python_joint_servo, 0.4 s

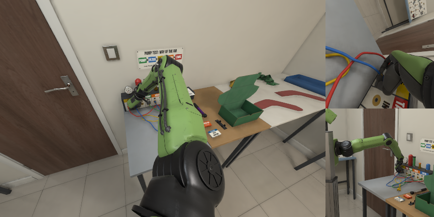R joints -55 117 71 18 62, 506 -605 37, 17 -51 -84, 74 63 -23, 0, tips 19 37 106, 19 55 108, 7 45 63, -10 42 56. Torso joints 607. Base. Head -69 40. Camera 82 -80 572, 28 -71 -64, -93 -36 0
arm.servo_j([-0.959, 2.035, 1.237, 0.306, 1.087])
arm.gripper.move(0.000)
arm.move_thumb(0.019, 0.037, 0.106)
arm.move_index(0.019, 0.055, 0.108)
arm.move_middle(0.007, 0.045, 0.063)
arm.move_ring(-0.010, 0.042, 0.056)
torso.move(0.607)
base.move(0.000, 0.000, 0.000)
head.move(-1.199, 0.700)

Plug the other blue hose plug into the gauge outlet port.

arm.servo_j([-0.938, 2.015, 1.246, 0.309, 1.081])
arm.move_thumb(0.020, 0.053, 0.097)
arm.move_index(0.022, 0.038, 0.097)
arm.move_ring(-0.010, 0.043, 0.056)
